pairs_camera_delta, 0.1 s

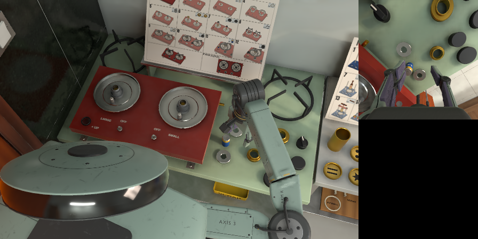R 197 50 1191, 4 49 87, 58 70 -42, 60. Base. Camera 1918, -5 -49 -87

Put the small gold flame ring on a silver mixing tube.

position x=+39 y=+30 z=+2 rotation rx=-0.6 ry=+0.2 rz=-0.7 | base forward=+0 left=+0 turn_left=+0.0
